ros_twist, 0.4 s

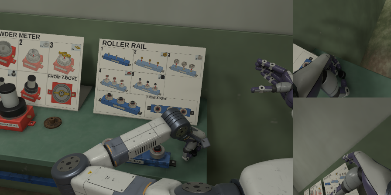R 499 -32 1180, 38 92 4, 87 -38 31, 96, tips 15 -12 123, 21 106 124, 4 106 125, -13 107 122, -28 104 102. L 469 137 877, 0 0 -100, -68 73 0, 19, tips 16 -23 107, 17 -71 108, 6 -44 74, -10 -40 66, -21 -39 60. Base. Camera -279 346 1640, 82 -4 -57, -4 -100 2

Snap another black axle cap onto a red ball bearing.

right_twist: {linear: {x: 0.000, y: 0.000, z: 0.000}, angular: {x: 0.00, y: 0.00, z: 0.00}}
right_gripper: {position: 0.096}
right_thumb: {thumb_x: 0.000, thumb_y: 0.000, thumb_z: 0.000}
right_index: {index_x: 0.000, index_y: 0.000, index_z: 0.000}
right_middle: {middle_x: 0.000, middle_y: 0.000, middle_z: 0.000}
right_ring: {ring_x: 0.000, ring_y: 0.000, ring_z: 0.000}
right_little: {little_x: 0.000, little_y: 0.000, little_z: 0.000}
left_twist: {linear: {x: 0.000, y: 0.000, z: 0.000}, angular: {x: 0.00, y: 0.00, z: 0.00}}
left_gripper: {position: 0.010}
left_thumb: {thumb_x: 0.003, thumb_y: -0.013, thumb_z: 0.000}
left_index: {index_x: 0.002, index_y: 0.021, index_z: 0.000}
left_middle: {middle_x: 0.000, middle_y: 0.000, middle_z: 0.000}
left_ring: {ring_x: 0.000, ring_y: 0.000, ring_z: 0.000}
left_little: {little_x: 0.000, little_y: 0.000, little_z: 0.000}
cmd_vel: {linear: {x: 0.000, y: 0.000}, angular: {z: 0.000}}
